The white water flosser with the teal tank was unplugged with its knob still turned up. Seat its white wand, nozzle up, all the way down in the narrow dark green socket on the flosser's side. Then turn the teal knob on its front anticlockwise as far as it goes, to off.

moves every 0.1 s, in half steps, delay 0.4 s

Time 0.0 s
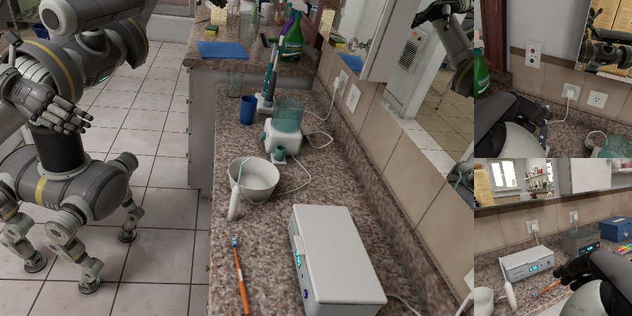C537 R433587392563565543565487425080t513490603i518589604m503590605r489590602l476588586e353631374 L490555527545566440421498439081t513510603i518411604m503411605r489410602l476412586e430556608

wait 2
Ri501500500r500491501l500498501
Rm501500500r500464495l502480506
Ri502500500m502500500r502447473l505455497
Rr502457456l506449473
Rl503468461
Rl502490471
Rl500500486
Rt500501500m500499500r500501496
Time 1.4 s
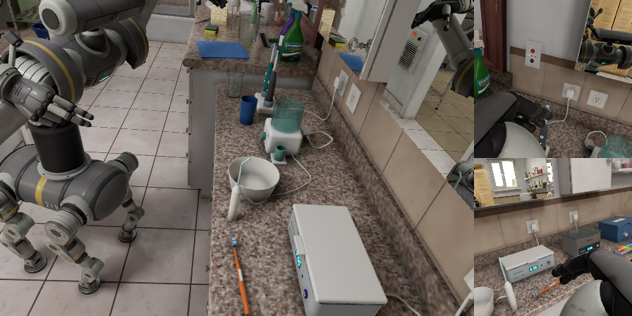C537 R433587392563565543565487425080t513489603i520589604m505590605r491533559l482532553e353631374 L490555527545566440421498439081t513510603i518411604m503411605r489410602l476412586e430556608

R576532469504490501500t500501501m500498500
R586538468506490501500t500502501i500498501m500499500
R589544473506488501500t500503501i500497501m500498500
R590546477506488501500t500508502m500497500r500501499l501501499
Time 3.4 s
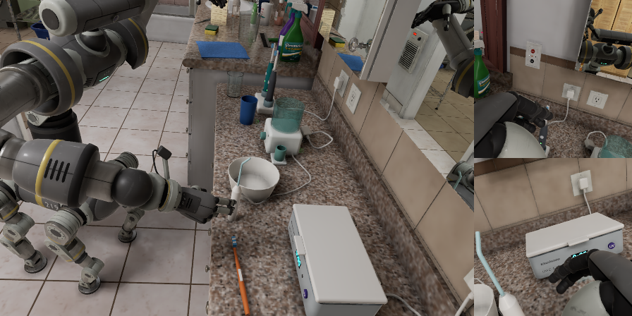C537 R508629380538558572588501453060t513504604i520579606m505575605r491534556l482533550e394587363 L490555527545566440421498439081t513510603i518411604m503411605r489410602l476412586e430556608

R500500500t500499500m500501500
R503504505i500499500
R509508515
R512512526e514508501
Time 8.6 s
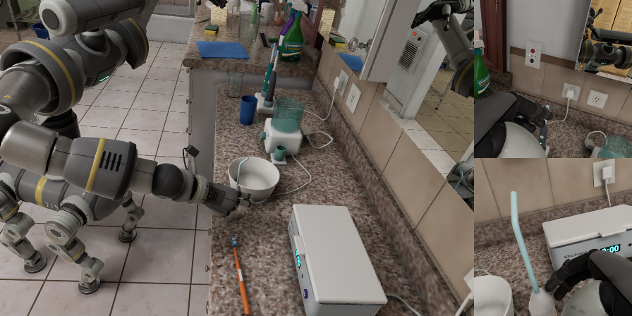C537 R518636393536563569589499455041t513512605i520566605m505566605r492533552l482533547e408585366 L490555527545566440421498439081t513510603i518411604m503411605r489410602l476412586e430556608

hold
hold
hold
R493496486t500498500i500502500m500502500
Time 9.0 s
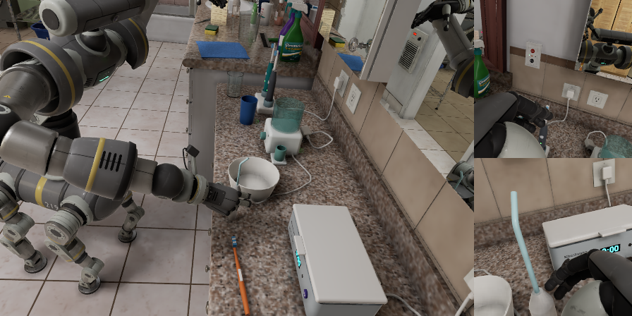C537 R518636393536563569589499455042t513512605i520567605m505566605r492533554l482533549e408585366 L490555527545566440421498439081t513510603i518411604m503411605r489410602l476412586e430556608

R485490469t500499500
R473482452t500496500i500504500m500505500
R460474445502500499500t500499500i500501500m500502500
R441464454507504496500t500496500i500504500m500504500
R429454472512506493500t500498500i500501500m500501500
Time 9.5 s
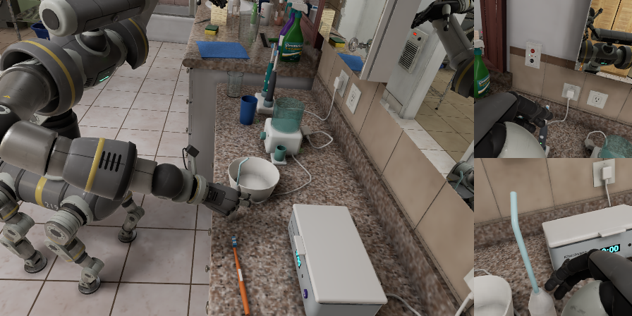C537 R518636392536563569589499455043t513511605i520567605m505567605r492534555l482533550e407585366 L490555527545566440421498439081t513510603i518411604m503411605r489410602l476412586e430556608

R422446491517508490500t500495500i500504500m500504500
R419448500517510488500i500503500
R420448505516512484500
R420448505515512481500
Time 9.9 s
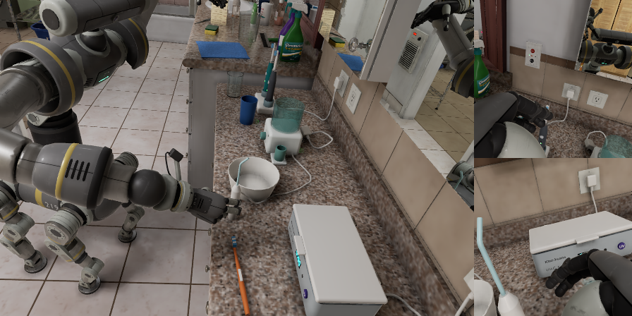C537 R509631382538561570588499453049t513509605i520570605m505570605r492534555l482533550e396588363 L490555526545566440421498439081t513510603i518411604m503411605r489410602l476412586e430556608

R419448496514512479500
R420450488508512475500
R433458479505512472500
R449468475501512469500
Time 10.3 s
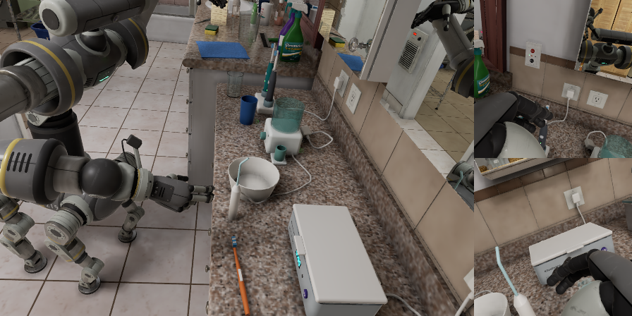C537 R493619381549548573584496446057t513504605i520574605m505574605r492534555l482533550e374594362 L490555527545566440421498439081t513510603i518411604m503411605r489410602l476412586e430556608

R478486466497512470500
R504506460493512471500
R534524461491508479500e527540499
R552538466491506485500e549536492
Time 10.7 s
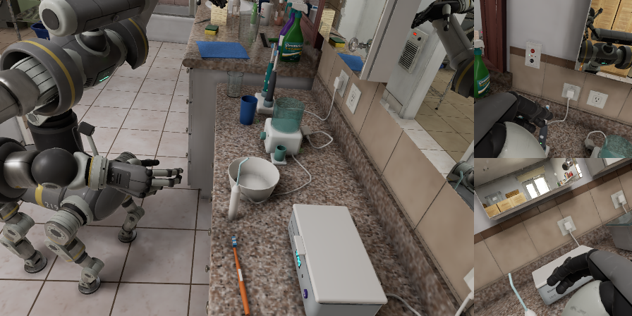C537 R477608379563533571577485438057t513504605i520574605m505574605r492534555l482533550e354610368 L490555527545566440421498439081t513510603i518411604m503411605r489410602l476412586e430556608

R564542475489502495500e563528487
R572548485489498503500e570516484
R575548498491494512500e575500482
R572546508493492521500e572492483
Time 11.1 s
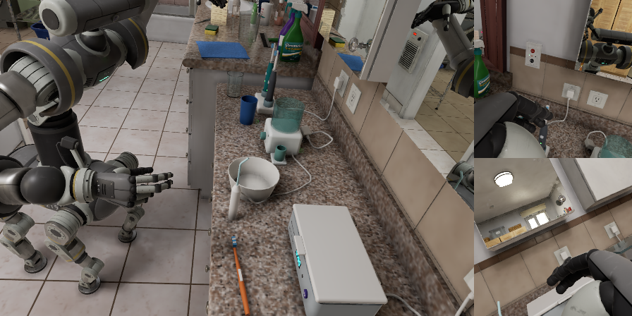C537 R477608371573522564568468433057t513504605i520574605m505574605r492534555l482533550e354621370 L490555527545566440421498439081t513510603i518411604m503411605r489410602l476412586e430556608

R566542516496490526500e571494487
R560538523497490530500e566494492
R550532529498490533500e564490493
R540524531500488531500e557488496
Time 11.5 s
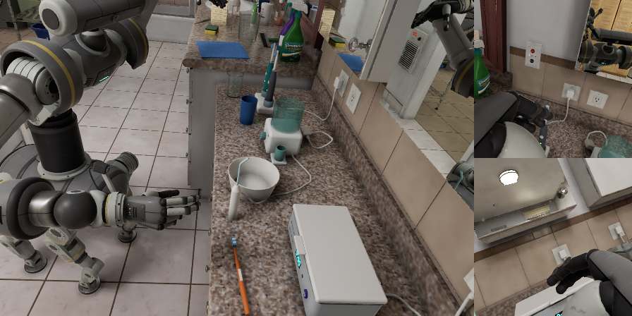C537 R492618368572527564569465437057t513504605i520574605m505574605r492534555l482533550e368625367 L490555526545566440421498439081t513510603i518411604m503411605r489410602l476412586e430556608

R532518531500488531500e552492499
R525514531501490529500
R519510530502492525500
R513508522502494517500
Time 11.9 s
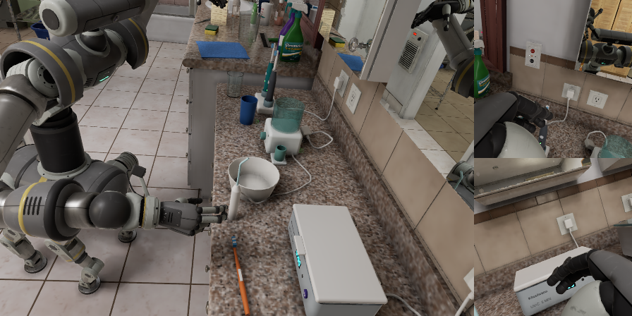C537 R505627373560543568580479444057t513504605i520574605m505574605r492534555l482533550e383624365 L490555526545566440421498439081t513510603i518411604m503411605r489410602l476412586e430556608

R509504513500496510500
hold
hold
hold
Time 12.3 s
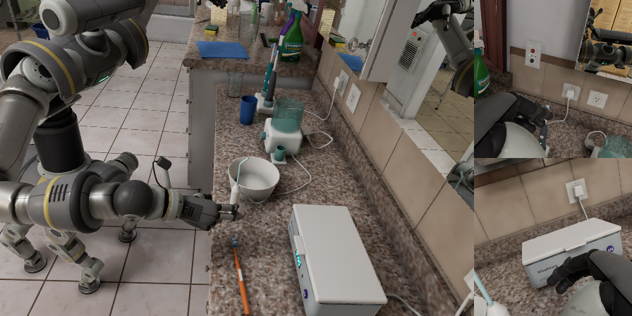C537 R510630379544553572586497450057t513504605i520574605m505574605r492534555l482533550e393623365 L490555527545566440421498439081t513510603i518411604m503411605r489410602l476412586e430556608

R506506510
R511512521
R518518533
R521520538t500501500i500498500m500498500
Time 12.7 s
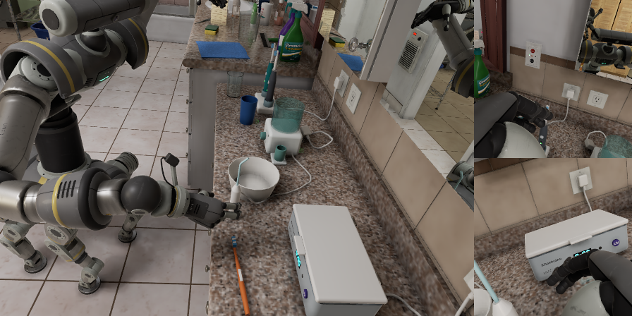C537 R511631381540555573587501451057t513504605i520574605m505574605r492534555l482533550e395623366 L490555527545566440421498439081t513510603i518411604m503411605r489410602l476412586e430556608

R523516541t500504500i500495500m500495500
R521512538
R517508531t500504500i500495500m500495500
R511504521t500504500i500495500m500495500
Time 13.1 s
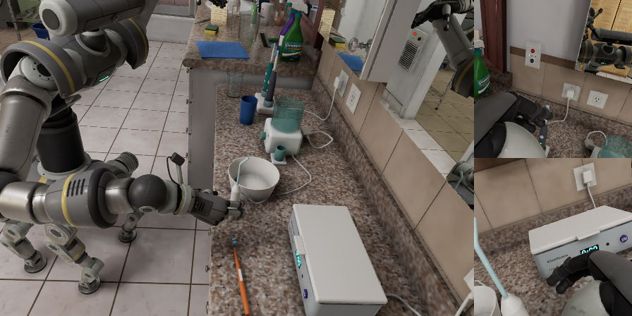C537 R514634386540555573587501451057t513504605i520574605m505574605r492534555l482533550e397624367 L490555527545566440421498439081t513510603i518411604m503411605r489410602l476412586e430556608

R506500510t499504500
Rt499504500i500498500m500498500
Rt500504500i500498500m500498500
Rt501511498i499494499m500494498r499500498l500501498
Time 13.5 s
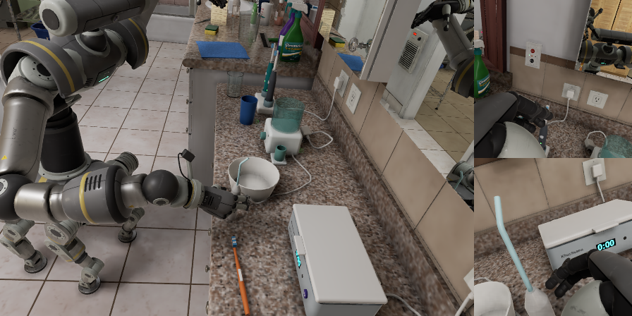C537 R518636393540555573587501451048t513508605i520568605m505569605r492534555l482533550e401627368 L490555527545566440421498439081t513510603i518411604m503411605r489410602l476412586e430556608

Rt500501500i500497500m500497500r500500501l500500501
Rt500502500i500495500m500496500r500500501l500500501
Rt500502501m500497501
Rt500504500i500495500m500495500
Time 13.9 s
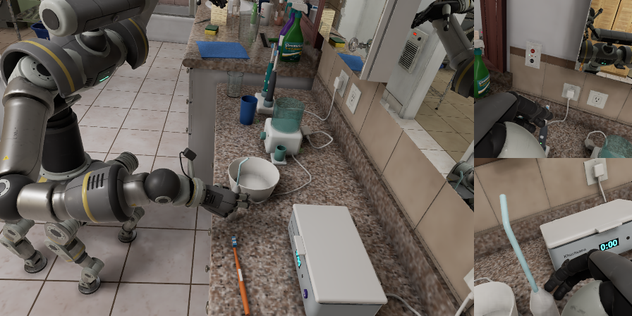C537 R518636394540555573587501451039t513513605i520565605m505565605r492534555l482533550e402627369 L490555527545566440421498439081t513510603i518411604m503411605r489410602l476412586e430556608

Rt500505500i500495500m500495500
Rt500505500i500495500m500495500
Rt500505500i500495500m500495500
Rt499500500i500495500m500495500
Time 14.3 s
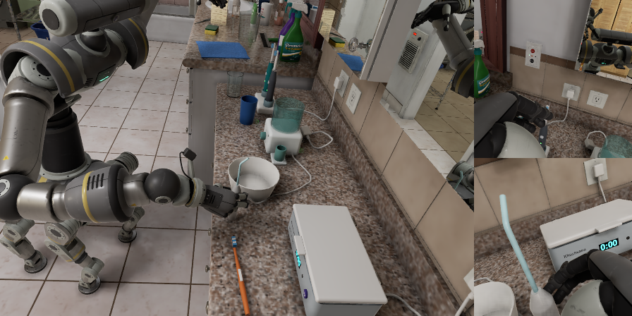C537 R518636394540555573587501451029t513518605i520559605m505560605r492534555l482533550e402627369 L490555527545566440421498439081t513510603i518411604m503411605r489410602l476412586e430556608

Rt500506498i500497499m500498499
Rt501518495i499493498m500494497r500500498l500500498
Rt503529489i498489496m500490495l501500498
Rt504530488i498487495m499487494r500500497
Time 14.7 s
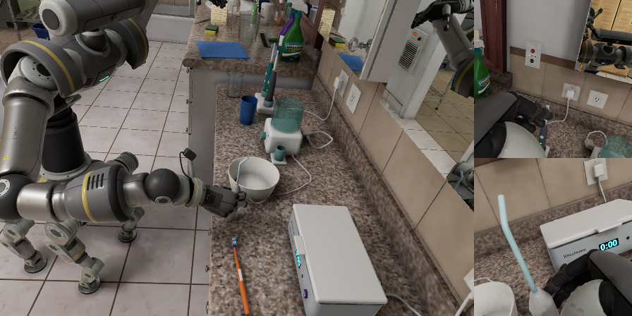C537 R518636394540555573587501451020t513521605i520554606m505554606r492534555l482533550e402627369 L490555527545566440421498439081t513510603i518411604m503411605r489410602l476412586e430556608

Ri497485494m499486494l501500498
R500500500i497484494r500500498
Rr500500498l500500498
Rr500500498l500500498
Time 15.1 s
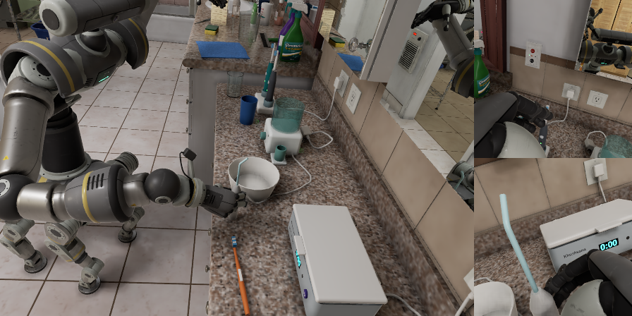C537 R518636394540555573587501451017t513524604i520554605m506554605r492534554l482533549e402627369 L490555527545566440421498439081t513510603i518411604m503411605r489410602l476412586e430556608

R500498500
R504486501t503529488r500500498l500500498
R508468502500504500500
R517448504500510500500
R527434509500518500500r499501498l500501499e529476501
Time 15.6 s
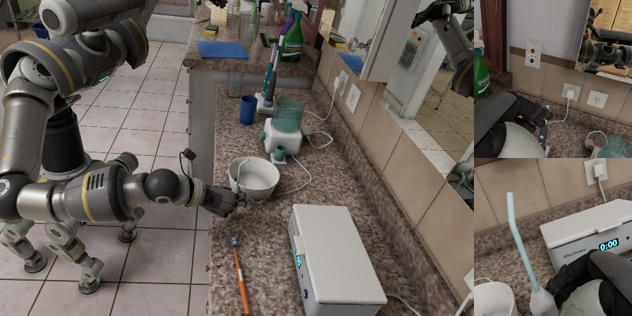C537 R518636394540555573587501451017t513524604i519553605m505553605r492534551l483533546e402627369 L490555527545566440421498439081t513510603i518411604m503411605r489410602l476412586e430556608

R541434518500526500500e544478507
R553442528500530500500
R561454538500532498500
R563462545500534498500
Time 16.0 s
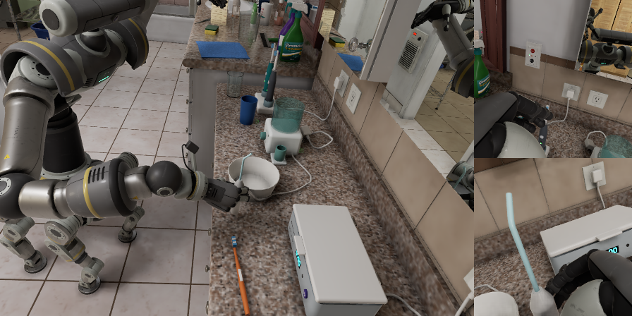C537 R520630394543555572586501449017t513524604i519553605m505553605r492533549l482533544e405626369 L490555526545566440421498439081t513510603i518411604m503411605r489410602l476412586e430556608

R561470554500534498500
R559476560500534498500r500501499l500501499
R553484567500532498500e581500557
R550490572500532498500e577498563
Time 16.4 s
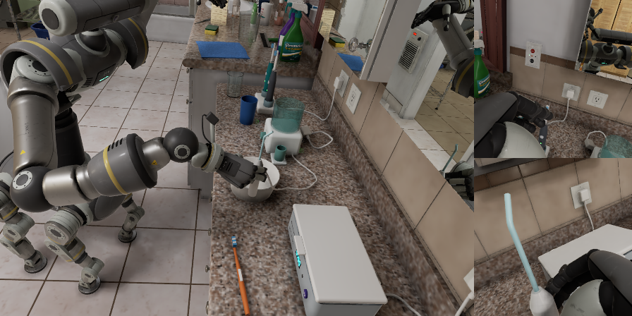C537 R531618399557555562573501432017t513524604i519553605m505553605r491534548l482534544e416623372 L490555526545566440421498439081t513510603i518411604m503411605r489410602l476412586e430556608

R543494577500534498500e575498570
R537496583500534498500e573498578
R530500586500532500500e568496583
R524502586500532500500e563494588
